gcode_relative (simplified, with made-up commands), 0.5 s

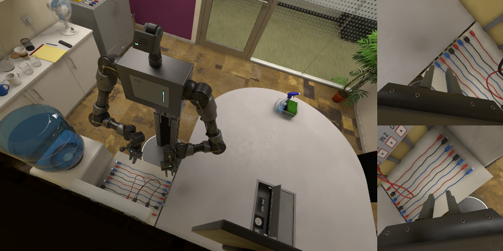R 381 -53 932, 40 -10 -91, -47 -87 -12, 29. L 374 217 902, 38 19 -91, 55 -83 5, 29. Base. Camera 702 331 2128, -52 -8 -85, -33 94 11

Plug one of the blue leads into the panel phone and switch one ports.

T1 G91 G1 X-3.8 Y-60.3 Z-54.3 A-1.8 B-1.9 C-19.8 S24.7
T2 G91 G1 X4.7 Y-3.6 Z-30.8 A1.7 B-0.4 C15.1 S26.0
